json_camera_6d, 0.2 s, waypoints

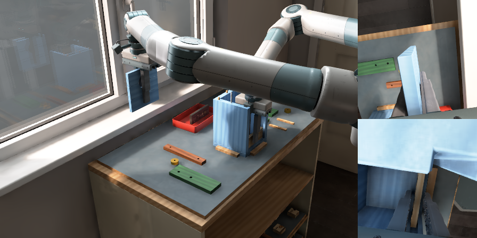R 277 73 1483, 3 89 45, 76 27 -59, 25. L -119 -72 1328, 4 89 45, -76 -27 60, 11. Base. Camera 816, -4 -89 -45
{"right": {"position": [0.277, 0.073, 1.483], "rotation": [0.650, -0.364, 0.668, 0.760, 0.270, -0.592], "gripper": 0.025}, "left": {"position": [-0.119, -0.072, 1.328], "rotation": [-0.653, 0.370, -0.661, -0.756, -0.268, 0.597], "gripper": 0.011}, "base": [0.000, 0.000, 0.000]}

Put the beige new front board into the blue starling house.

{"right": {"position": [0.275, 0.045, 1.469], "rotation": [0.650, -0.363, 0.668, 0.759, 0.272, -0.591], "gripper": 0.025}, "left": {"position": [-0.119, -0.072, 1.328], "rotation": [-0.653, 0.369, -0.661, -0.756, -0.268, 0.597], "gripper": 0.000}, "base": [0.000, 0.000, 0.000]}
